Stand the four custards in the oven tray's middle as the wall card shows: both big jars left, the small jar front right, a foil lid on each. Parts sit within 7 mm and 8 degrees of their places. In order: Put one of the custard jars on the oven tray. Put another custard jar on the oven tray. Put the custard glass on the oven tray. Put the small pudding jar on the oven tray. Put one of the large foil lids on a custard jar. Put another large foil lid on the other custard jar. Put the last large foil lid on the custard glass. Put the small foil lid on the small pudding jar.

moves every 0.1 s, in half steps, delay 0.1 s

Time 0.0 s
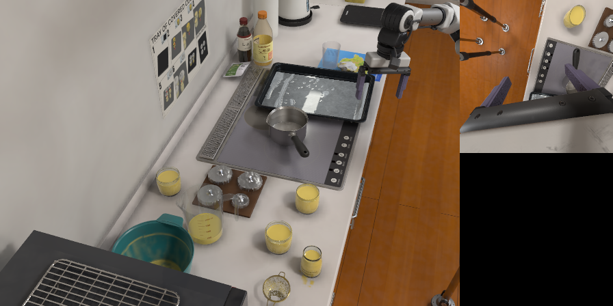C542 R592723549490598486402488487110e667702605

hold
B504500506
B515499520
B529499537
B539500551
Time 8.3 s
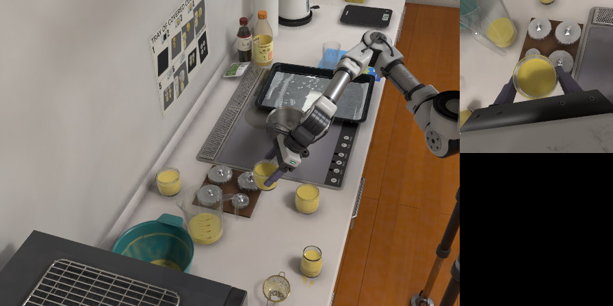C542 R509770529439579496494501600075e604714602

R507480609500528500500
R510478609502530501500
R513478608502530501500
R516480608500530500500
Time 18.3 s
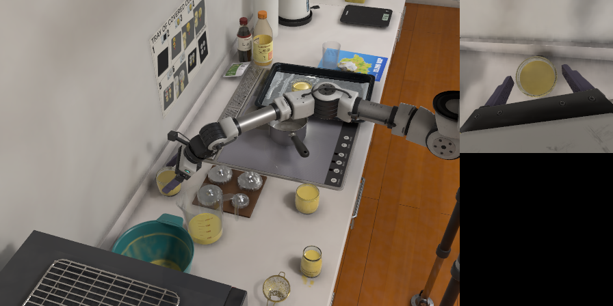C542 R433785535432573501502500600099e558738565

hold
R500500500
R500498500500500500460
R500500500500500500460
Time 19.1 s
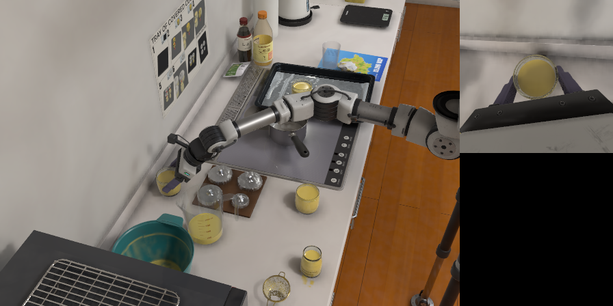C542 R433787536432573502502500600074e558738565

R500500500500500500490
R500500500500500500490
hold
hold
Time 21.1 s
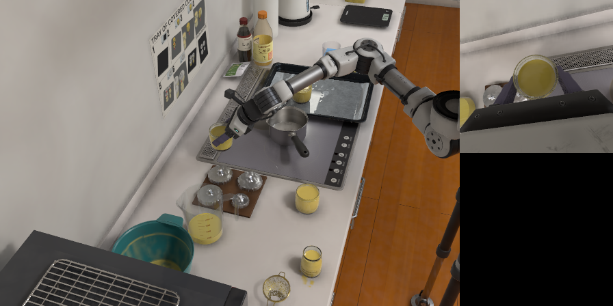C542 R479768571435572523533500594074e599718601

R585478567500522500500
R585480567500524500500
R585482567500524500500
R587484568500524500500
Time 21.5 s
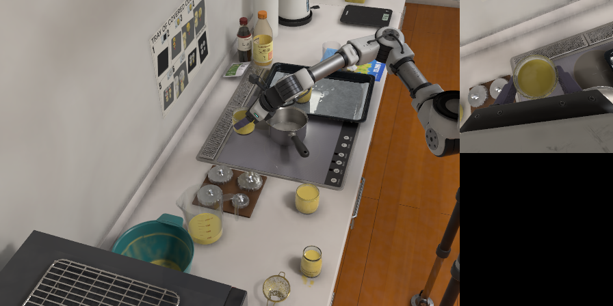C542 R498764585440573533549500587074e616714607

R587490568500524500500
R587494568500524500500e583484508
R588496566500524500500
R589496568500524500500
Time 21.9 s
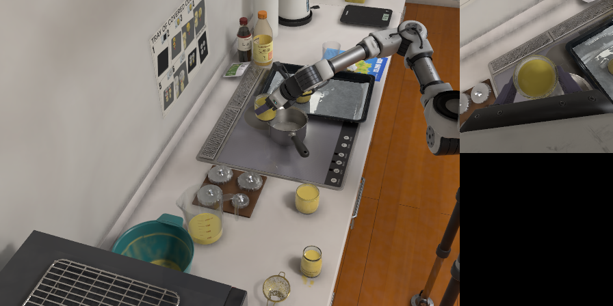C542 R517762600447573543563500577074e634711609

R588498566500522500500
R588500566500522500500
R588500566500522500500
R588498566500520500500
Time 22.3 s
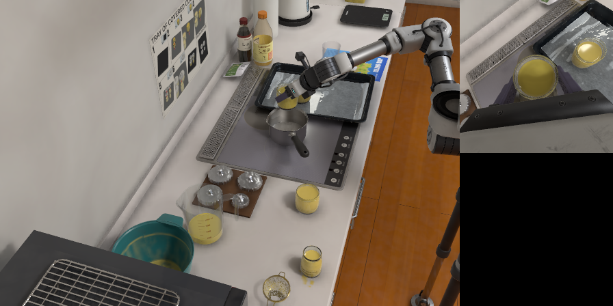C542 R536762614455573551575500566074e652712608

R588498566500518500500e580500482
R587500564500518500500e578498478
R586504562500516500500e578502475
R581510562500514500500
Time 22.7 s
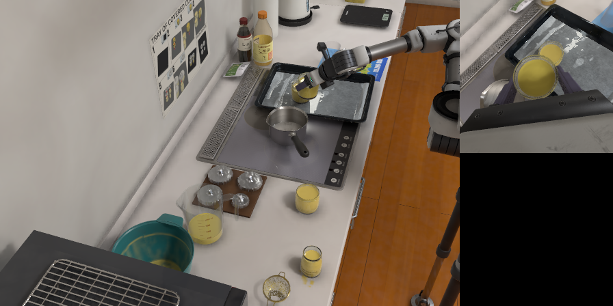C542 R556762628462573557584501555074e670712603

R570522553501510498500
R553534539503508500500
R535534523
R521526513500502500500
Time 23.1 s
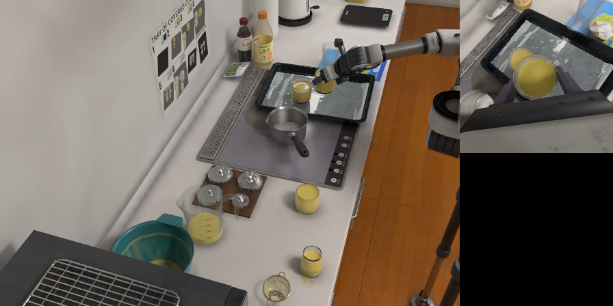C542 R570769638467572560588500548074e680717600

R510514507
R503504502
hold
hold
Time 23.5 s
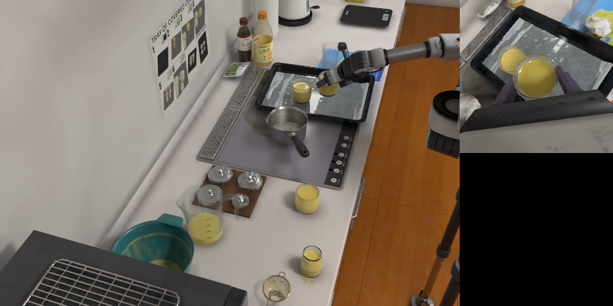C542 R571771640467573560588500548074e681718600

hold
hold
hold
hold
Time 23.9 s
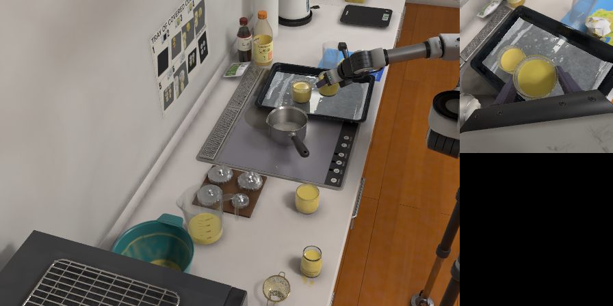C542 R571771640467573560588500548074e681718600

R496514505
R493530510
R494542508
R498542503
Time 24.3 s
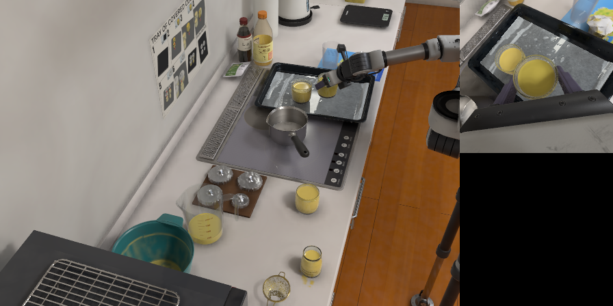C542 R570776641467573560588500548074e679722601

R500534500
R500524500e498510503
R500518500e499502502
R500516500500500500514e499504502
